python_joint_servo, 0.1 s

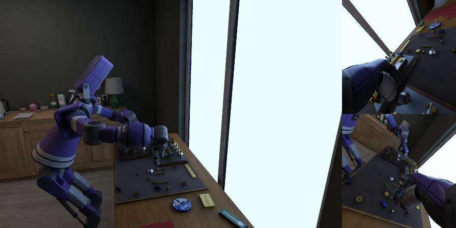R joints 131 74 -109 69 133 -84 -88, 468 -432 204, -1 0 -100, 18 98 0, 0, tips 15 42 124, 24 51 125, 6 50 125, -10 41 61. L joints 78 42 -63 124 40 -73 42, 465 48 116, 2 -4 -100, -86 51 -4, 48, tips 15 -15 125, 23 -78 125, 6 -78 126, -10 -41 66. Torso joints 417. Base. Camera 274 -1424 748, 25 93 -27, 97 -26 0
right.servo_j([2.283, 1.284, -1.900, 1.210, 2.317, -1.463, -1.538])
right.gripper.move(0.000)
right.move_thumb(0.015, 0.042, 0.124)
right.move_index(0.024, 0.051, 0.125)
right.move_middle(0.006, 0.050, 0.125)
right.move_ring(-0.010, 0.041, 0.061)
left.servo_j([1.356, 0.737, -1.107, 2.167, 0.703, -1.272, 0.740])
left.gripper.move(0.048)
left.move_thumb(0.015, -0.015, 0.125)
left.move_index(0.023, -0.078, 0.125)
left.move_middle(0.006, -0.078, 0.126)
left.move_ring(-0.010, -0.041, 0.066)
torso.move(0.417)
base.move(0.000, 0.000, 0.000)

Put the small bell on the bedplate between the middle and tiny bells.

right.servo_j([2.284, 1.284, -1.899, 1.209, 2.317, -1.464, -1.538])
right.move_thumb(0.016, 0.045, 0.123)
right.move_index(0.023, 0.049, 0.125)
right.move_middle(0.006, 0.049, 0.124)
right.move_ring(-0.010, 0.041, 0.060)
left.servo_j([1.406, 0.612, -1.142, 2.131, 0.671, -1.349, 0.795])
left.gripper.move(0.056)
left.move_thumb(0.015, -0.011, 0.125)
left.move_index(0.023, -0.082, 0.125)
left.move_middle(0.006, -0.082, 0.126)
